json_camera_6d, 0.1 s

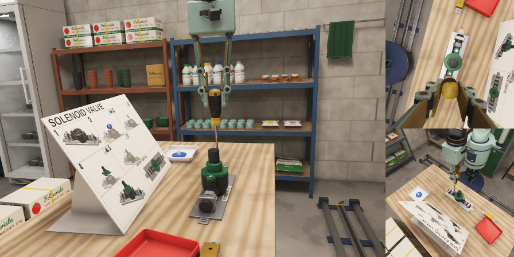R 60 -84 764, 6 97 24, -99 3 14, 32. Camera 362, -6 -97 -23
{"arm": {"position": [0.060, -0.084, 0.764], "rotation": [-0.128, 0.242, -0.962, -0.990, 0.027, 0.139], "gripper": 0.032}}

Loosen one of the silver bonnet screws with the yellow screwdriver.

{"arm": {"position": [0.060, -0.085, 0.764], "rotation": [-0.459, 0.237, -0.856, -0.886, -0.056, 0.460], "gripper": 0.022}}
